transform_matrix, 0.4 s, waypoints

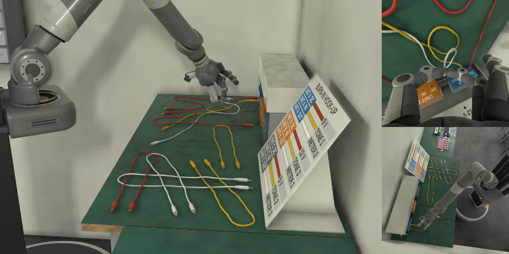R 765 35 58, 55 -2 -83, 62 68 40, 2, tips 0 -15 159, 30 95 176, 0 10 161, -30 95 176. Base. Camera -121 -1391 560, 43 83 -35, 89 -46 0
matrix: -0.558 0.617 0.555 0.765 0.734 0.679 -0.018 0.035 -0.388 0.397 -0.832 0.058; gripper: 0.002; thumb: 0.000 -0.015 0.159; index: 0.030 0.095 0.176; middle: 0.000 0.010 0.161; ring: -0.030 0.095 0.176
base: 0.000 0.000 0.000

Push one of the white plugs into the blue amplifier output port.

matrix: -0.646 0.508 0.570 0.834 0.663 0.743 0.091 0.030 -0.377 0.437 -0.817 0.049; gripper: 0.000; thumb: 0.000 0.002 0.147; index: 0.030 0.094 0.176; middle: 0.000 -0.016 0.142
base: 0.000 0.000 -0.001
